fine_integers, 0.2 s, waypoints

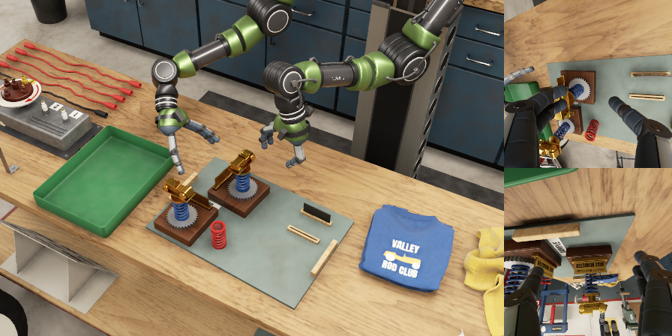R 621 -302 96, 0 68 -73, -100 0 0, 126, tips 0 -75 145, 12 74 146, -12 74 147. L 583 -59 198, -6 -33 -94, 14 93 -33, 60, tips 0 39 145, 12 -38 147, -12 -38 147. Base. Camera 1514 502 1232, -58 -40 -71, -56 83 -1
62097,-30164,9568,-17830,17787,7060,12610,0,-7526,14535,1151,7406,14627,-1152,7401,14711,58298,-5932,19828,-2350,-30512,5236,6019,0,3926,14544,1152,-3811,14686,-1151,-3797,14675,0,0,0

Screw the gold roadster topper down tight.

62183,-32242,9747,-17843,17799,7068,12583,0,-7548,14545,1152,7415,14619,-1151,7344,14719,57577,-4379,19539,-2341,-30473,5180,6043,0,3935,14526,1151,-3800,14693,-1152,-3756,14672,-2,-4,1
